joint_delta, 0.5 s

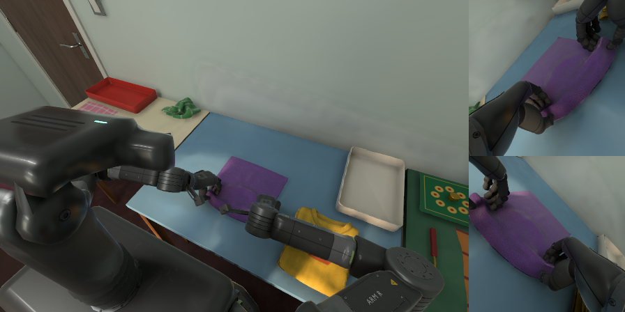R joints 71 39 -90 134 29 -87 83, 376 -76 18, 0 0 -100, 98 19 0, 24, tips 16 32 123, 21 71 125, 4 72 124, -12 69 122, -27 71 109. L joints 58 51 -76 136 30 -78 64, 377 122 16, 1 0 -100, -95 32 -1, 24, tips 15 -34 123, 20 -72 125, 4 -74 124, -13 -70 121, -28 -72 109. Torso joints 242. Base. Camera 38 -190 725, 58 34 -74, 45 -89 -5

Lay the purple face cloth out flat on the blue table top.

R499499500502500497501503t500496501i500501500m500499501r500498500l500497500 L498500498502499498501505t500505501i500499500m500501501r500502500l500502500 B500500500
